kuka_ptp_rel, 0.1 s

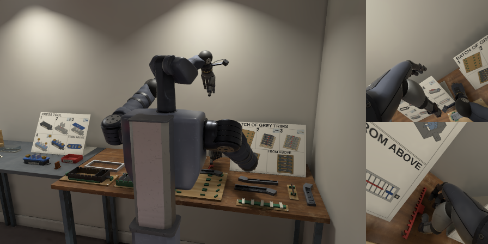R joints 50 16 -55 75 19 -73 51, 661 -89 26, 0 0 -100, 100 -7 0, 22, tips 16 21 106, 17 72 107, 6 43 74, -10 40 65, -22 39 59. L joints 112 -6 -70 52 64 -97 54, 614 -82 465, 0 0 -100, -100 0 0, 96, tips 15 12 123, 21 -106 124, 4 -106 125, -13 -107 122, -28 -104 102. Torso joints 690. Base. Camera -929 -317 705, 94 24 -25, 25 -97 -2

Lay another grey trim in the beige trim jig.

R: GRIP(20.4)
R: SET_index({index_x 0.1, index_y 2.9, index_z 1.1})
R: SET_middle({middle_x 0.0, middle_y 0.3, middle_z 1.8})
R: SET_ring({ring_x 0.3, ring_y -1.0, ring_z 0.9})
